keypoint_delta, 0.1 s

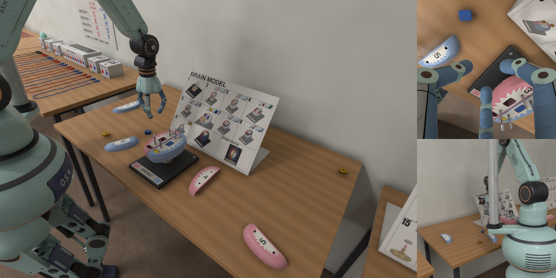R -207 446 799, 0 100 -1, 87 -1 -50, 42, tips 0 -29 146, 25 14 147, -25 14 146. Base. Camera 598, 2 58 81, 100 -4 0

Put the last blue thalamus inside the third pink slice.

R471534545495500503505500504t500500500i500500500m500500500
